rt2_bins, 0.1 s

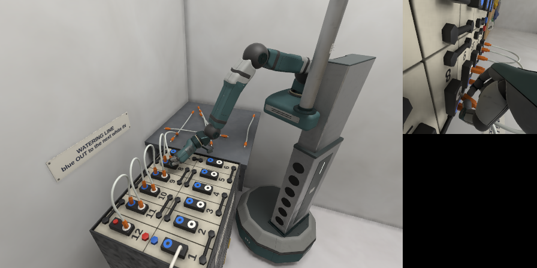R 217 693 899, 66 51 -55, -59 80 4, 3, tips 17 32 108, 19 55 109, 6 46 62. Base. Camera -427 950 1479, 70 -47 -54, -56 -83 -1

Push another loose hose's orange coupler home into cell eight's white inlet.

0 127 127 128 125 127 130 255 128 128 128 128 128 128 128 128 128 128 128 128
